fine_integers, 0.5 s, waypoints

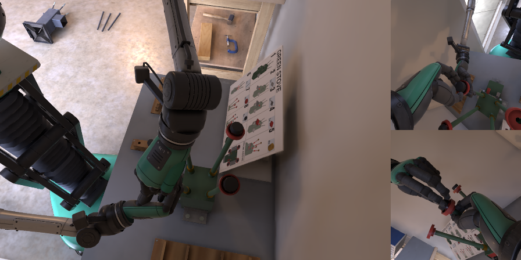R 493 113 346, -8 98 18, 99 6 8, 0, tips 17 47 121, 23 53 125, 7 45 122, -10 43 56, -22 42 51. L 498 86 404, 8 18 -98, 19 96 19, 31, tips 15 -24 124, 24 -70 125, 6 -70 125, -10 -41 63, -21 -39 57. Base. Camera 633 -28 883, -26 42 -87, 84 55 2
49341,11329,34617,-9838,-11571,-12912,0,1748,4745,12137,2302,5312,12516,674,4452,12219,-1005,4336,5559,-2181,4156,5102,49824,8620,40407,3063,30512,2916,3110,1474,-2401,12423,2381,-7007,12541,638,-7014,12509,-991,-4080,6253,-2135,-3900,5701,0,0,0

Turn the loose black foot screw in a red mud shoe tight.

49624,10372,34450,-9910,-11512,-12961,0,2102,7961,9943,1820,2739,11083,450,3750,11815,-1019,4367,5534,-2109,4075,5178,49786,8531,40423,-7156,29287,2466,3082,1423,-2354,12413,2400,-7084,12537,664,-7037,12489,-991,-4080,6499,-2143,-3890,6001,-7,10,5
